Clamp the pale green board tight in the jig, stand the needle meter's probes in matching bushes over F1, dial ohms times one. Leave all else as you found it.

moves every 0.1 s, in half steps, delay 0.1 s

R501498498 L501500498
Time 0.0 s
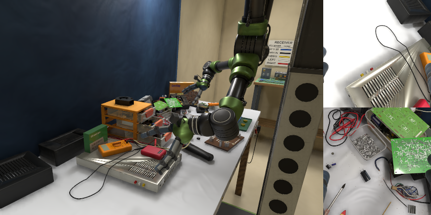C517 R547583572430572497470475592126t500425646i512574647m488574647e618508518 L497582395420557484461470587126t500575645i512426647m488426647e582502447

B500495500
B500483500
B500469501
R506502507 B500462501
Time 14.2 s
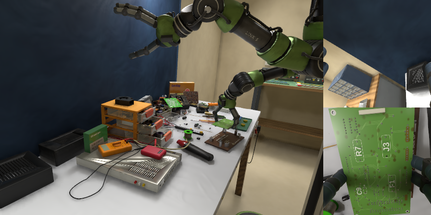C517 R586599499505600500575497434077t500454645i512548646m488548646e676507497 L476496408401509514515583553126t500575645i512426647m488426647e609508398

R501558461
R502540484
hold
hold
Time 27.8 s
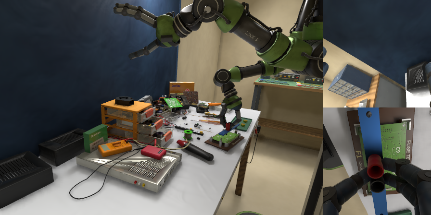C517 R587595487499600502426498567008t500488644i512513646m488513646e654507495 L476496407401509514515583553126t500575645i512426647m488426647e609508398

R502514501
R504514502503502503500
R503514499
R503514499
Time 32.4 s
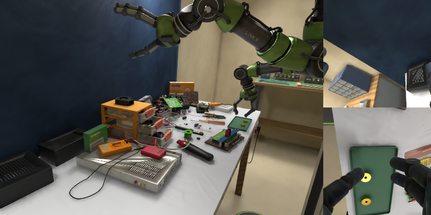C517 R622594536488599511408485536034t500474645i512525646m488525646e675506485 L476496407401509514515583553126t500575645i512426647m488426647e609508398

R585534614494476478500
R579548608488476482500
R572554598486478486500
R559550578487484488500
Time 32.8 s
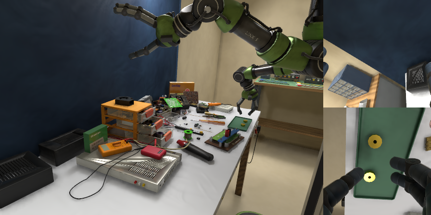C517 R634600553496600504403495525034t500474645i512525646m488525646e665507491 L476496408401509514515583553126t500575645i512426647m488426647e609508398

R544538557490488492500
R528524533
hold
hold
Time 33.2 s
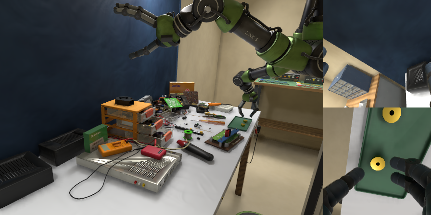C517 R639605560499600500402499520034t500474645i512525646m488525646e661508497 L476496408401509514515583553126t500575645i512426647m488426647e609508398

R502500501
hold
hold
R500508500
R499524502
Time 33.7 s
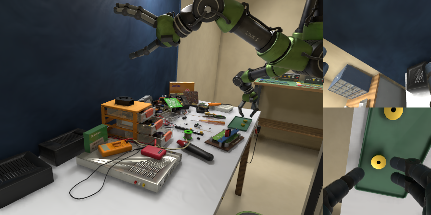C517 R640605560500600500402500520034t500474645i512525646m488525646e660508498 L476496408401509514515583553126t500575645i512426647m488426647e609508398

R499536502
R499542502
R500538500
R501536498
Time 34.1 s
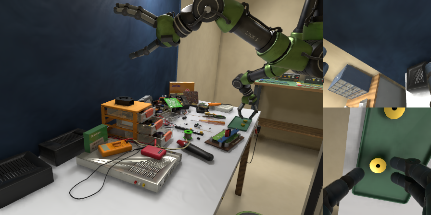C517 R639611561500600500402500520034t500474645i512525646m488525646e658507502 L476496408401509514515583553126t500575645i512426647m488426647e609508398

R501526498
hold
hold
Rt500499501
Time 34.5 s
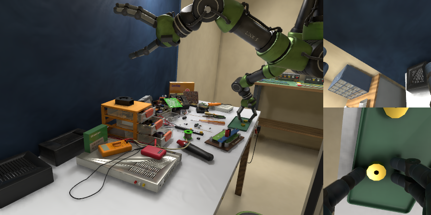C517 R639615561500600500402500520033t500475645i512525646m488525646e657507504 L476496408401509514515583553126t500575645i512426647m488426647e609508398

Rt500504500i500492500m500492500
Ri500490500m500490500
Rt500505500i500494500
Rt500504500i500496500m500496500
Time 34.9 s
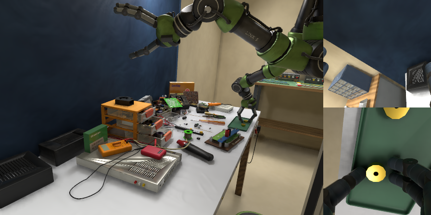C517 R639615560500600500402500520023t500478645i512518646m488519646e657507504 L476496408401509514515583553126t500575645i512426647m488426647e609508398

Rt500504500i500498500m500498500
Rt500501500i500499500m500500501
Rt500510497i500493498m500492498
Rt500518492i500486494m500486494
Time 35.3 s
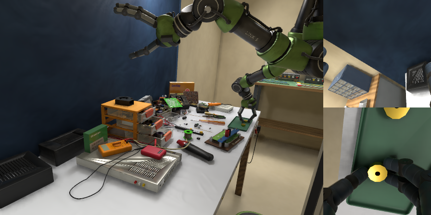C517 R639615560500600500402500520019t500480645i512517646m488516647e657507504 L476496408401509514515583553126t500575645i512426647m488426647e609508398

Rt500520491i500484494m500484493
Rt500517493m500485494
Rt500515494i500487495m500486495
Rt500514494
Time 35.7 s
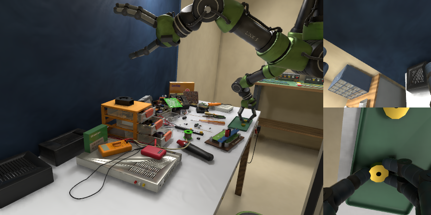C517 R639615561500600500402500520014t500484644i512515646m488515646e657507504 L476496408401509514515583553126t500575645i512426647m488426647e609508398

Rt500513495i500488496m500487496
Rm500487495
R502494501
R500476500501496498500t500512496m500488496
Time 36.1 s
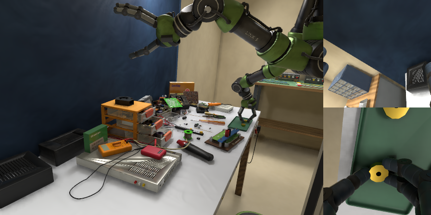C517 R639615561500600500402500520014t500484644i512515646m488515646e657507504 L476496408401509514515583553126t500575645i512426647m488426647e609508398

R494454498503490499500i500489496
R479440494504468500500t500511496m500489496
R465436486507446503500i500490497
R454442479510426502500t500510496i500491497m500490496
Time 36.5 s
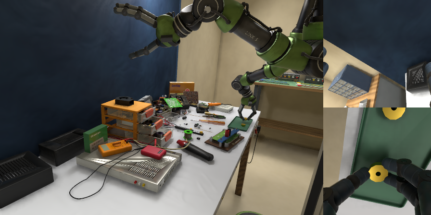C517 R638610561500600501401500515014t500483645i512515646m488515646e659507500 L476496408401509514515583553126t500575645i512426647m488426647e609508398

R449448473510416502500m500491497
R447458466510412502500t500509497i500492497
R446466459510410502500
R446478452510410502500
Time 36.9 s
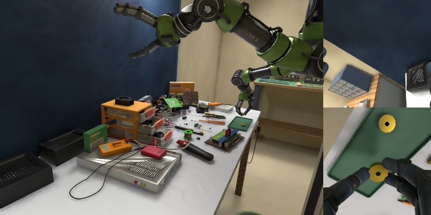C517 R629600556497600506405500467015t500483645i512515646m488515647e668507489 L476496407401509514515583553126t500575645i512426647m488426647e609508398

R448486447510410502500
R450494443509410499500t500509497m500492497
R449498438507410499500t500508497
R450500437505410498500i500493497
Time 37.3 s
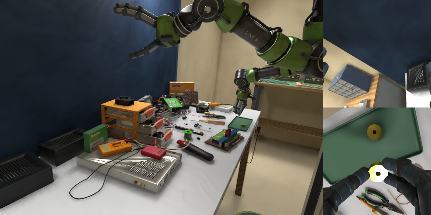C517 R622598549494599509428502431015t500483645i512515646m488515647e675506486 L476496408401509514515583553126t500575645i512426647m488426647e609508398

R454500434505410498500
R455500430503410497500
R458500429502410496500
R461500426500410496500t500510496i500492497m500491496
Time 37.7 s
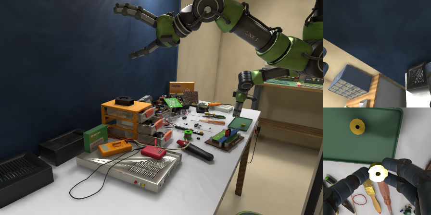C517 R613598538492599509475506403015t500482645i512515646m488515646e684504486 L476496408401509514515583553126t500575645i512426647m488426647e609508398

R464500425500410496500
R468502424499410493500
R473506424499410493500t500510497i500491497
R477510424497410490500t500512496i500490496m500490496
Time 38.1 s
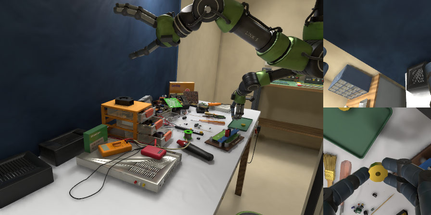C517 R607598526493600505524506403015t500483644i512515646m488514646e690503489 L476496408401509514515583553126t500575645i512426647m488426647e609508398

R483512424497410490500m500489496
R491512425497414490500
R498510430497420492500
R502508442496434494500
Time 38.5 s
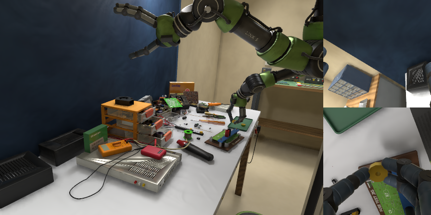C517 R604600515497600502562504422015t500483645i512515646m488514646e692503492 L476496408401509514515583553126t500575645i512426647m488426647e609508398

R504506458496452494500
R503504476497472497500
hold
hold
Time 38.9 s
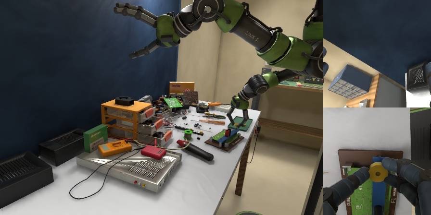C517 R605601508500600501583500445015t500483645i512515646m488514646e694502494 L476496408401509514515583553126t500575645i512426647m488426647e609508398

hold
hold
R503500499
R503504499
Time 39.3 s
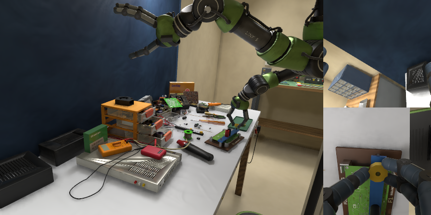C517 R605601507500600500584500446015t500483645i512515646m488514646e694502493 L476496408401509514515583553126t500575645i512426647m488426647e609508398

R503510499499500502500
R503512499
R503514499
R501512498
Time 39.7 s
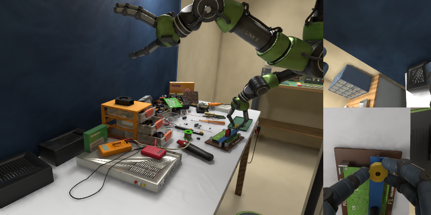C517 R605603507500600500584500446015t500483645i512515646m488514646e693502493 L476496408401509514515583553126t500575645i512426647m488426647e609508398

R500512500
hold
hold
Rt500511496i500491497m500491497
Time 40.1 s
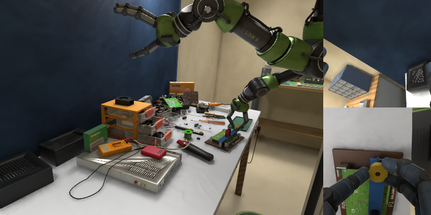C517 R605604507500600500584500446014t500482645i512514646m488514646e692502493 L476496407401509514515583553126t500575645i512426647m488426647e609508398

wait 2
R503502499500522500500
R503502499500550500500
R503502499500588500500
R502502501500620500500
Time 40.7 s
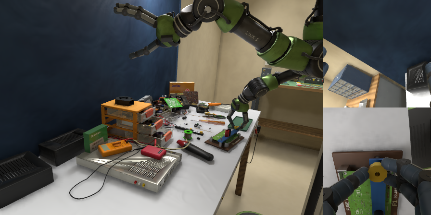C517 R605604507500600499576500435015t500482645i512514646m488514646e692503494 L476496408401509514515583553126t500575645i512426647m488426647e609508398

R502502501500640500500
R502502501501650498500
R504502502503654499500
R504502500502656496500
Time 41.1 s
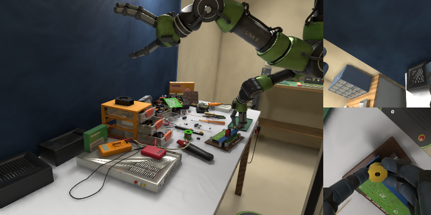C517 R605604507499600499503499400014t500482645i512514646m488514646e681506497 L476496407401509514515583553126t500575645i512426647m488426647e609508398

R504502500502656496500
R504502500500654496500
R504502500500654496500
R505500498500654496500
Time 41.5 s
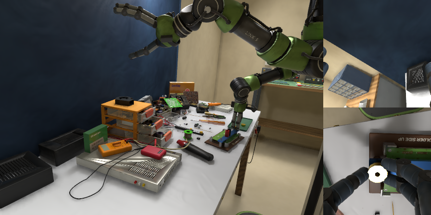C517 R605605507499600499435498424014t500482645i512514646m488514646e672507496 L476496407401509514515583553126t500575645i512426647m488426647e609508398

R505500498499654497500
R505502498499654497500
R503502497499654497500
R503502497499656497500
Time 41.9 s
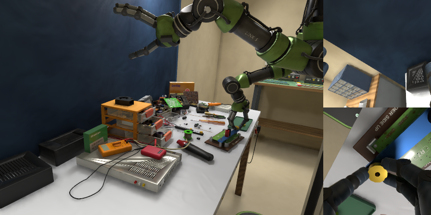C517 R605605507498600500400498506014t500482645i512514646m488514646e663508495 L476496408401509514515583553126t500575645i512426647m488426647e609508398

R503502497499656497500
R503502497497656497500
R502502496496654498500
R502502496496654498500
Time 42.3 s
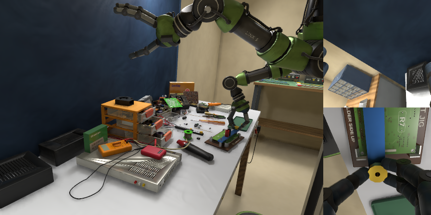C517 R605605507500600501437499578014t500482645i512514646m488514646e665508494 L476496408401509514515583553126t500575645i512426647m488426647e609508398

R502502496498656499500
R502502496498656499500
R502500496499656502500
R501500498499656502500
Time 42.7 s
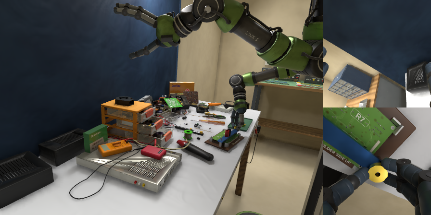C517 R605605507501600500505499600014t500482645i512514646m488514646e671507490 L476496408401509514515583553126t500575645i512426647m488426647e609508398

R501502498499656502500
R501502498499654502500
R501502498499644502500
R503502499499632502500
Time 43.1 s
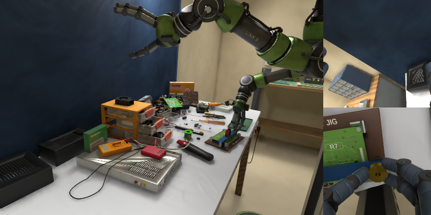C517 R605605507501600500583499556014t500482645i512514646m488514646e685504484 L476496407401509514515583553126t500575645i512426647m488426647e609508398

R501500498498598504500
R501500498498560504500
hold
hold
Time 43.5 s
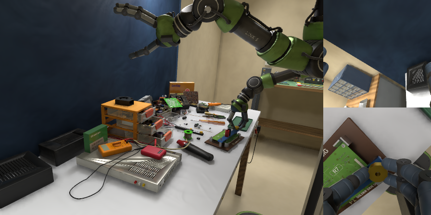C517 R605605507500600499599500517014t500482645i512514646m488514646e690503485 L476496408401509514515583553126t500575645i512426647m488426647e609508398

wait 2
R501502498t500507498i500494498m500494498
Rt500502500i500499500m500498500
Rt500499500i500501500m500501500
Rt500498500i500502500m500502500
Rt500498500i500502500m500502500
